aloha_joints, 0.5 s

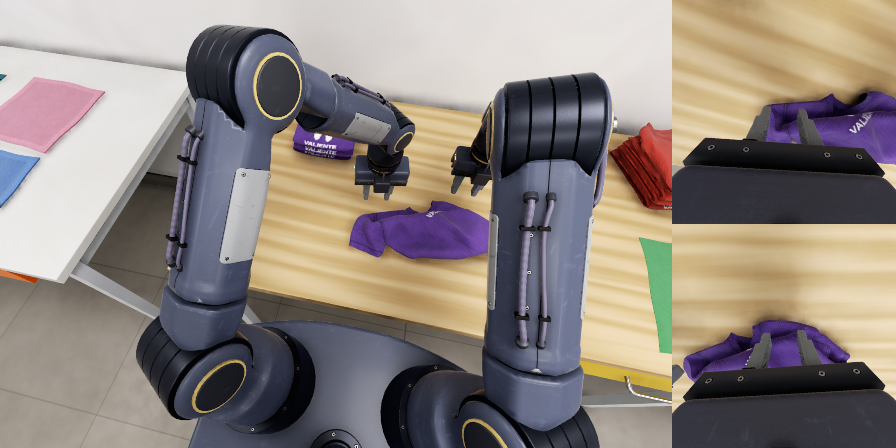R joints -29 58 -47 81 23 52 -18, 559 -194 906, 2 1 -100, 5 -100 -1, 37. L joints -26 53 -3 89 -25 46 52, 501 12 906, 7 1 -100, 17 -98 0, 38. Torso joints 550. Base. Head 12 60. Camera 39 13 1547, 49 10 -87, 21 -98 0
[-0.458, 0.918, -0.056, 1.550, -0.438, 0.808, 0.912, 0.35, -0.505, 1.008, -0.812, 1.421, 0.409, 0.908, -0.309, 0.34, 0.550, 0.000, 0.000, 0.000, 0.209, 1.046]

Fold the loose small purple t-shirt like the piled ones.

[-0.493, 1.011, -0.104, 1.550, -0.410, 0.738, 1.060, 0.35, -0.504, 1.100, -0.808, 1.411, 0.466, 0.876, -0.190, 0.34, 0.550, 0.000, 0.000, 0.000, 0.208, 1.046]
